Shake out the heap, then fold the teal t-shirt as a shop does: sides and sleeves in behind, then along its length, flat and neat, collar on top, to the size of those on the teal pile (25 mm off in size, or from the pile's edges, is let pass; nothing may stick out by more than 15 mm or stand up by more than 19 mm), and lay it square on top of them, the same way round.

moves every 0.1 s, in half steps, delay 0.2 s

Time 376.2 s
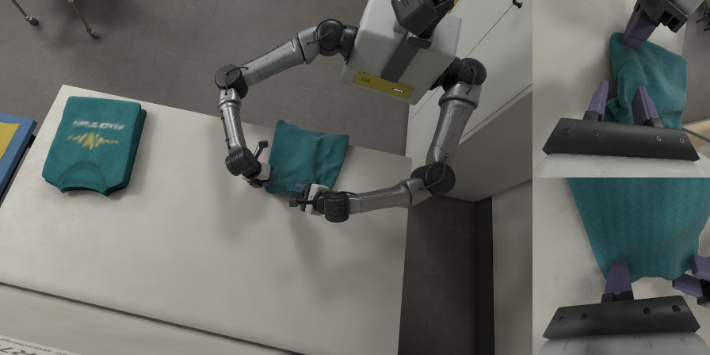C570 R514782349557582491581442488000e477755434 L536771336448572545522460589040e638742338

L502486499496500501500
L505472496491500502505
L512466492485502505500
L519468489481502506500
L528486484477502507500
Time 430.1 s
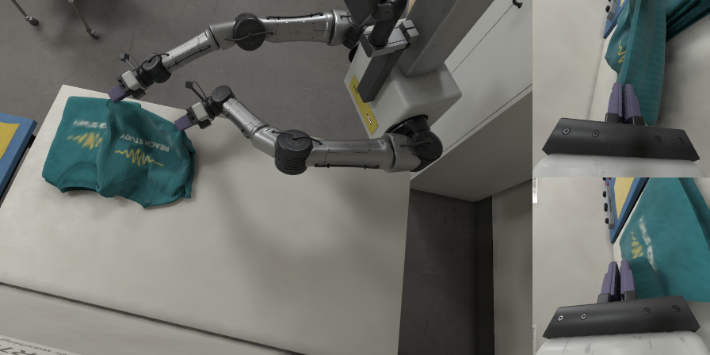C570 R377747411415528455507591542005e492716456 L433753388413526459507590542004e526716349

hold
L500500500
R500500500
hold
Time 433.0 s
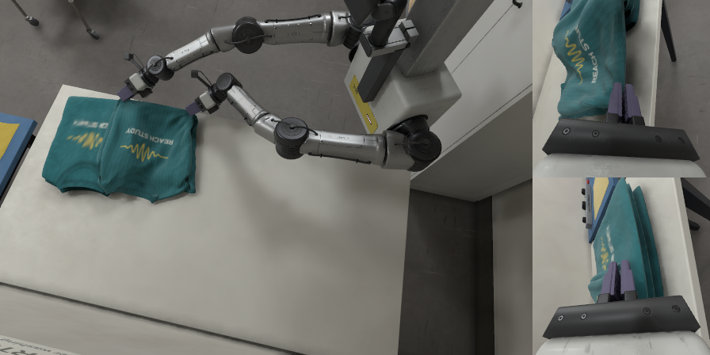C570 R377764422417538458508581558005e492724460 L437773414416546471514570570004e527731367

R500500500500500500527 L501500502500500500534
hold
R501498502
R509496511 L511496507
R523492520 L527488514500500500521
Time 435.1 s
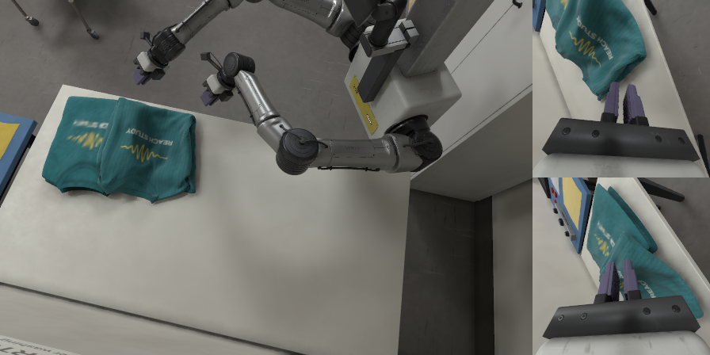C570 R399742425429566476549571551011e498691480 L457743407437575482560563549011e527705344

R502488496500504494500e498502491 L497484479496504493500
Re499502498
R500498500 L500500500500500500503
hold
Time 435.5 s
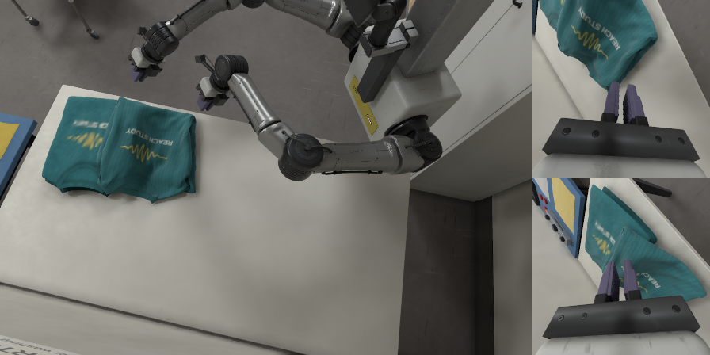C570 R400734423436574481560564548011e497692477 L456735397445582483571557541011e529701339

hold
L500500500500500500496
hold
hold
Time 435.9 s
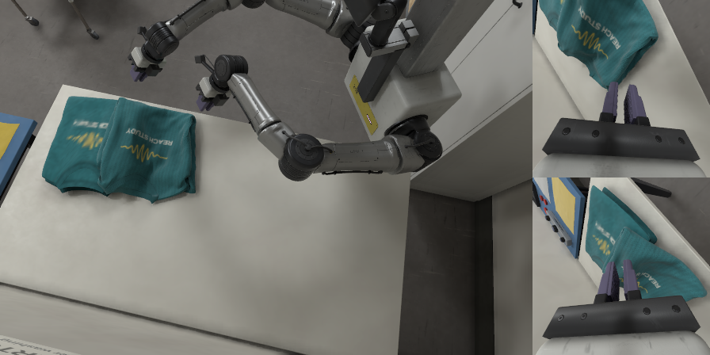C570 R400734423436574482560564547011e497692477 L456735397445582483571557541014e529701338

L500500500500500500506
hold
R498500501
hold
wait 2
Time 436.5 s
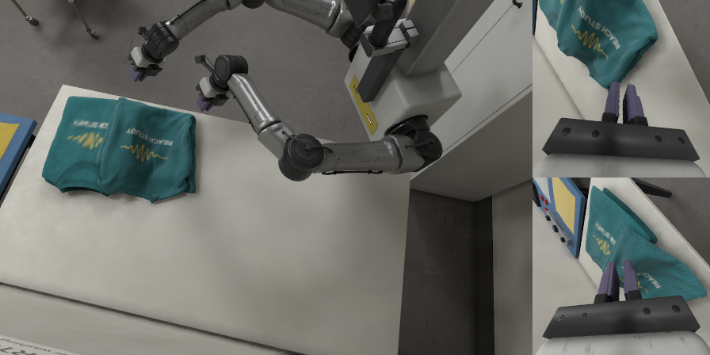C570 R400734423436574482560564547011e497692477 L456735397445582483571557541010e529701338

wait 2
L502500493504496502500
L504500486510490502503
R500500500 L506500476517482504500
L508500469522476507505
L508502467525474508500
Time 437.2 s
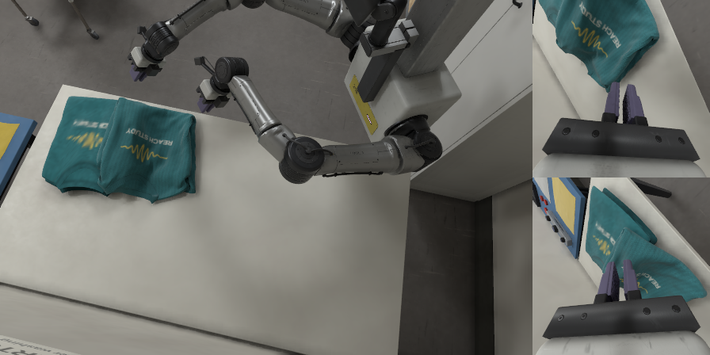C570 R400734423436574482560564547011e497693477 L457735395445582484569555547010e529702337

L510504465525474508507
L510504468525474508500
L510504468525474508500
L508504467525474508500
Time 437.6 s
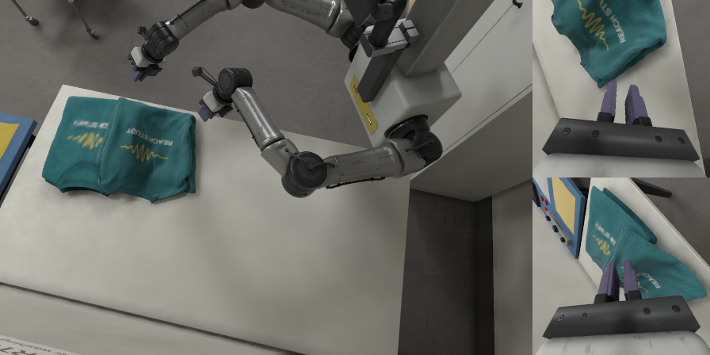C570 R400734423436574482560564547011e497693477 L459735388443581488554548569017e531704327

L508506467526474509504
L507506468526474509500
L507506468525474508500
L507506468525474508500
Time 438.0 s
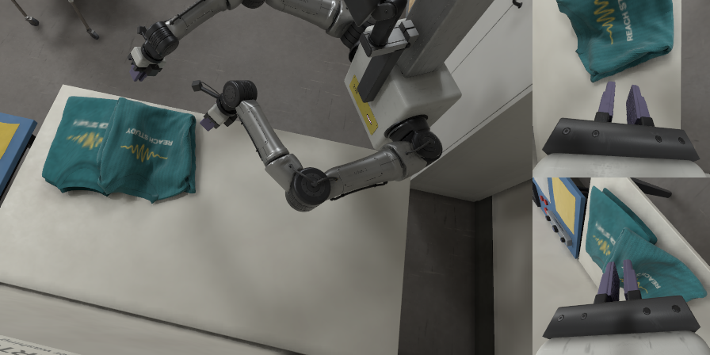C570 R400734423436574482560564547011e497693477 L461736381440579492536536586021e534708318

L508506469525474508504
L507506468525474508500
L505506469525474508500
L505508469525474508500
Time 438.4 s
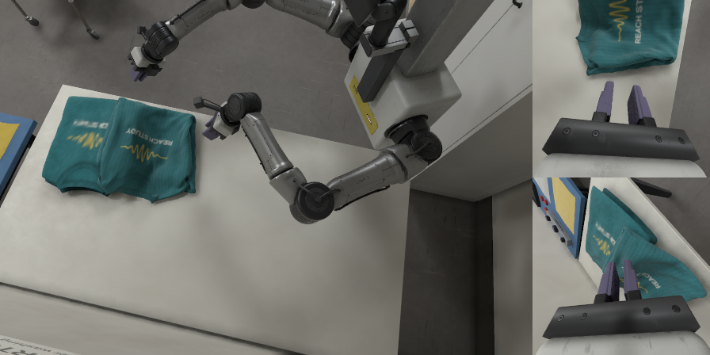C570 R400734423436574482560564547011e497693477 L462737374436577495517521596025e537713310

L505508469525474508504
L507508471523474509500
L507510471523476509500
L505508469526476509500
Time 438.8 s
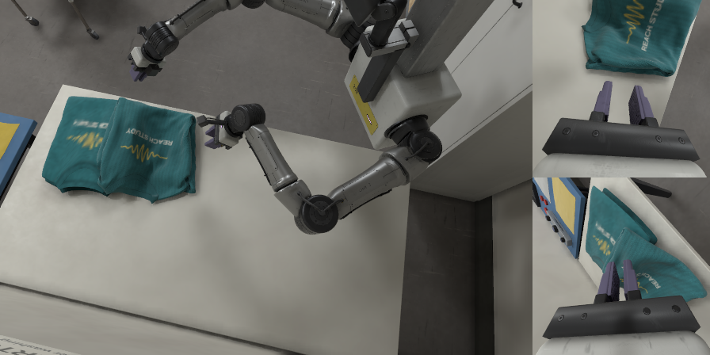C570 R400734423436574482560564547011e497693477 L463739367433574496497503600029e540718304

L504508471528476505505
L505510472529476504500
L505512472529478504503e520520475
L505514472529478504500e520526477
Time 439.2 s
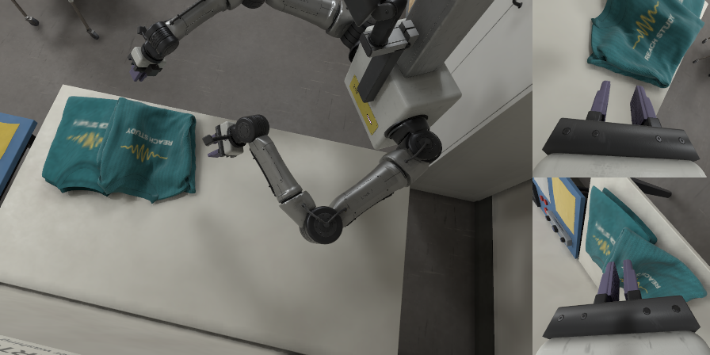C570 R400734423436574482560564547011e497693477 L464740362430571497481485597034e544724298

L505512472529478504504e522526476
L504516473529478504500e522530479
L504516473529480504503
L505518475531480502500
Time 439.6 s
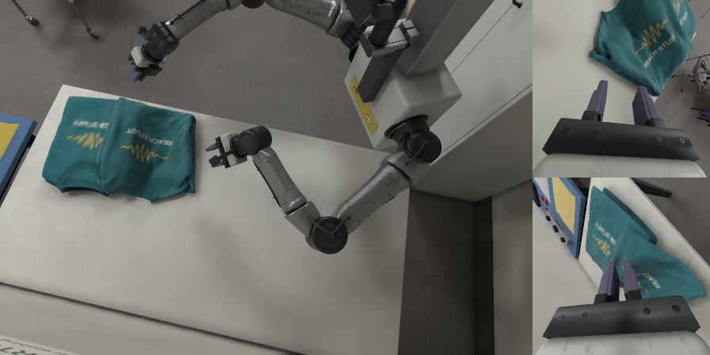C570 R400734423436574482560564548011e497693477 L466743355427569501465461585041e548729293

L504520473531478502503
L504520473529478504500
L504520473529478504503
L502522475529478504500
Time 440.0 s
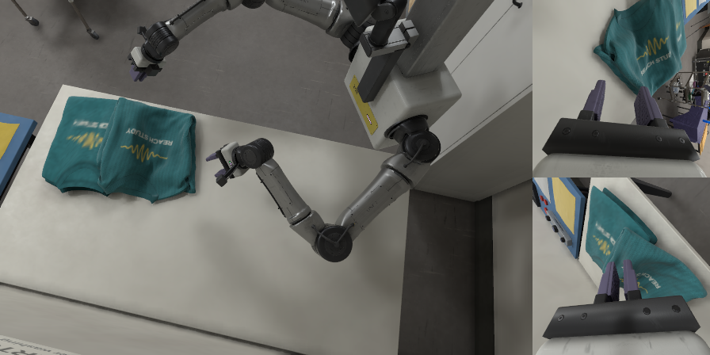C570 R400734423436574482560564547011e497693477 L466747349425566505454443568047e553737289

L504524473528478502504
L502522475529480504500
L503524476529480504503
L502524475529478504500
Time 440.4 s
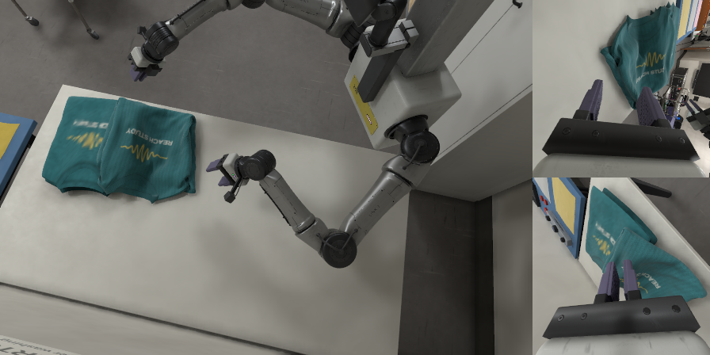C570 R400734423436574482560564547011e497693477 L467752344423563507446429545054e559744286

L502524475529478504500e526528491
L502524477528482502500
L502520480523484502503
L500514487517488501500
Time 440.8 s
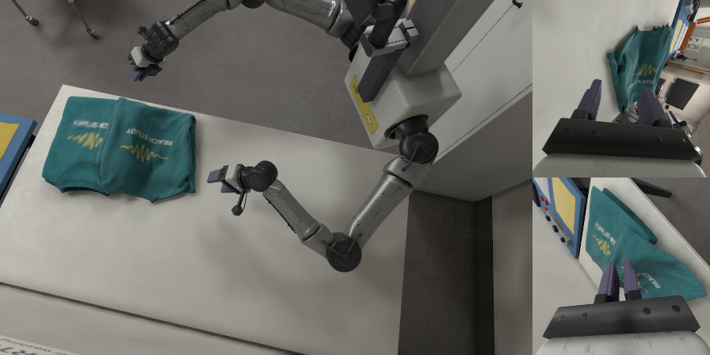C570 R400734423436574482560564547011e497693477 L468757339420559509443420520057e564751284

L500508494510492502500
L500504497
hold
L499500498500500500500
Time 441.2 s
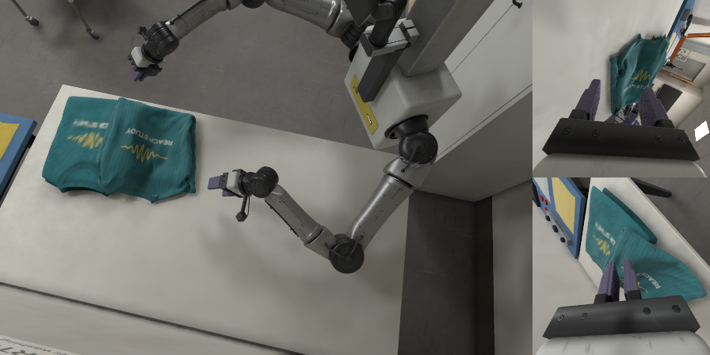C570 R400734423436574482560564547011e497692477 L468760336419557509443418507060e567755284

L500500500
hold
R500500503
B500500501
R500500506 B500500502
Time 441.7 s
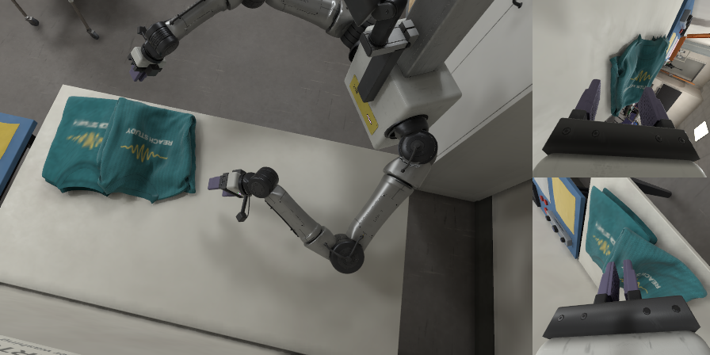C570 R400734423436574482560564547011e497692477 L468760336419557509443418506060e567755284

R499500508500502500500 B500500503
R500500513 B500500504
R502500514500502500500 B500500504
R501500517 B500500505
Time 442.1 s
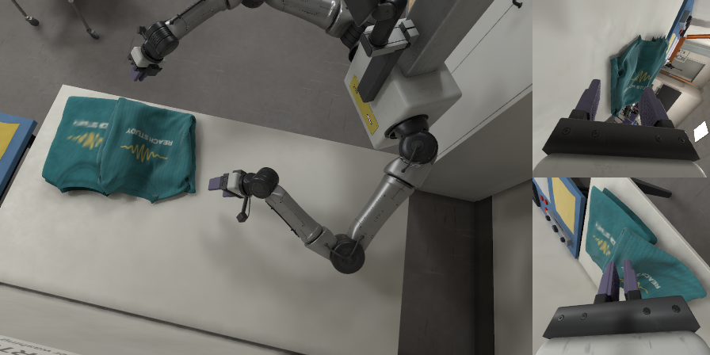C570 R400734423436574482560564547011e497692478 L468760335418557508443418506060e568755283

R500500518500502500500 B500500506
R501500520500504500500 B500500507
R503500521 B500500508
R502500524500504500500 B500500508
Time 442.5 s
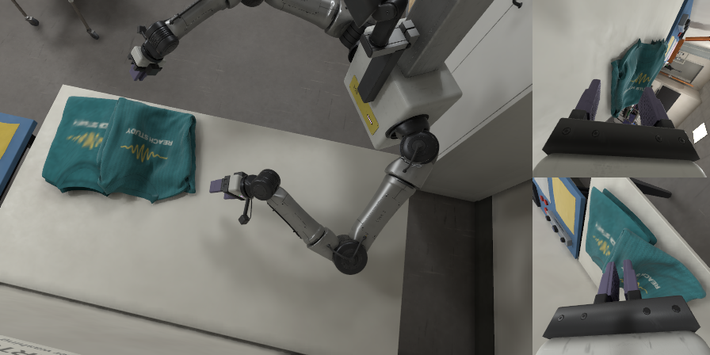C570 R400734424435574481560564548011e496692479 L469760333418557507443418505060e570755283

R501500528 B500500509
R502500530500504500500 B500500510
R502500533499504498500 B500500511
R502500533500506500500e507492520 B500500511
